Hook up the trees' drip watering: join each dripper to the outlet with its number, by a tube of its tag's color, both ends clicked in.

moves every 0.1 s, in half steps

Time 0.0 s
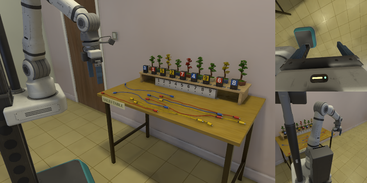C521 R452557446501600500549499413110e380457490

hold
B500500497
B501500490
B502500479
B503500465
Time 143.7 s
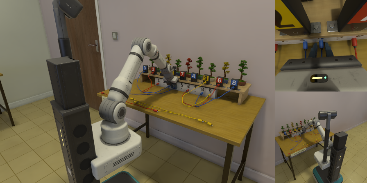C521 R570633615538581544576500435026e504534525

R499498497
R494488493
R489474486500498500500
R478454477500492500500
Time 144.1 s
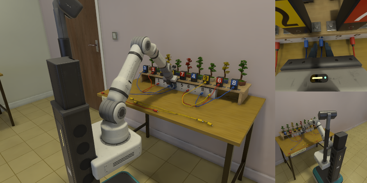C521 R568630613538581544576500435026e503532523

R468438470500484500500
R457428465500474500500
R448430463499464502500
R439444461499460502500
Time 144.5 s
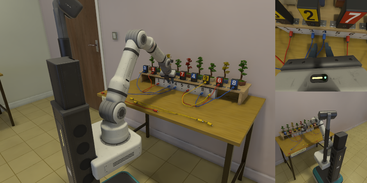C521 R560616606528581551587500451026e497523513

R430462455499458502500
R424480450500458500500
R421490447500456500500
R417496447499456502500
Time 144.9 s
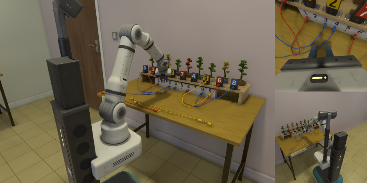C521 R544612596513581557598500478026e490515501

R415498446499458502500
R416500444500458500500
R416500444500458500500
R416500444500456500500
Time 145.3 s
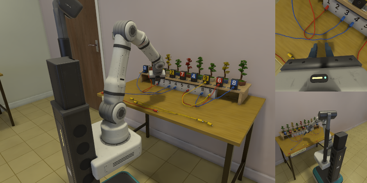C521 R528612585496581558600500507026e484511492

R416500444499458502500
R416500442499458502500
R416500442497458501500
R416502444498458499500
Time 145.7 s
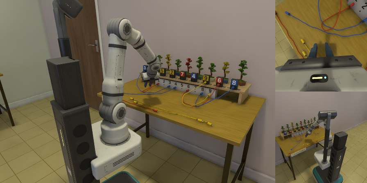C521 R511612573480582554594500535026e477508485

R416504444500458500500
R419510446500458500500
R425516448499458502500
R438534459497460501500
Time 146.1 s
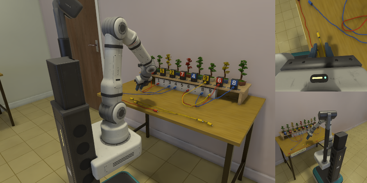C521 R495615563465582546580500560026e473506479

R452550470499464502500
R473550483500474500500
R486538492500484500500
R495520496500492500500
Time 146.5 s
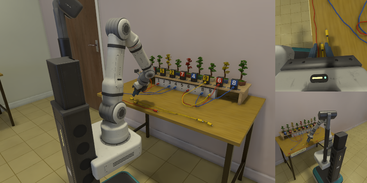C521 R490624559458582540569500573026e476507484

hold
hold
hold
hold
R502508501500500500494
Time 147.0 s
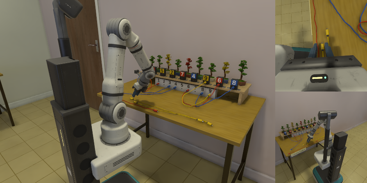C521 R490624559458582539568500573026e477508485

R503518499
R504534500
R504544500
R504548502
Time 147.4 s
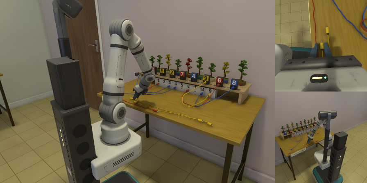C521 R490630559458582539568500573020e480509490

R502542501
R502532501
R500524500
hold
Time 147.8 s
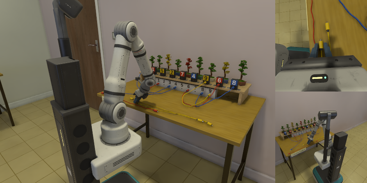C521 R491637560458582539568500573020e485512495

hold
R500504500498500499480
hold
R500504500
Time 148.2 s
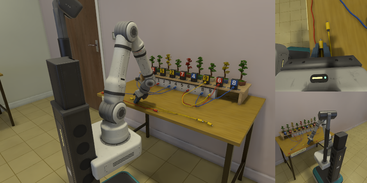C521 R491637559458582539568501573014e485512495

hold
hold
hold
R502490501501502498500
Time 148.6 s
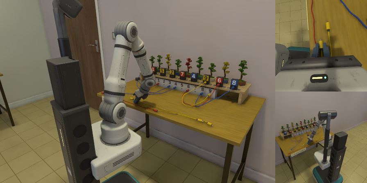C521 R491637559458582538568501573013e485512495

R503472503501504498500
R506442507501510498500
R511420514500516500500
R521412527500528500500
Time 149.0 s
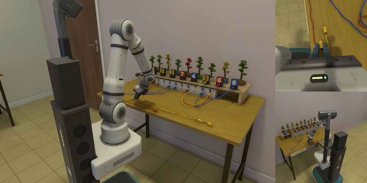C521 R492627561461582542573500568013e479509487

R531420543500536500500
R541438554500542500500
R547458561500542500500
R553474568500542500500
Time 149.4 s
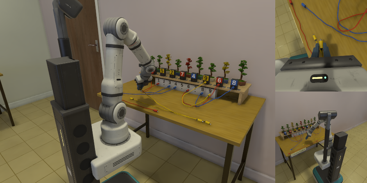C521 R499614571473582550588500547013e474507482

R555484573500542500500
R558492577501542498500
R559498577503542499500
R559500577503542499500
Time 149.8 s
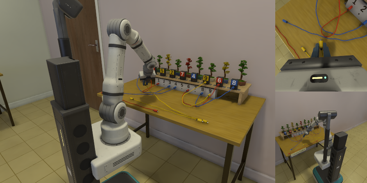C521 R510612586489582556598500519013e477509489

R561500578500542500500
R561500578500544500500
R561500578500544500500
R559500577501542498500
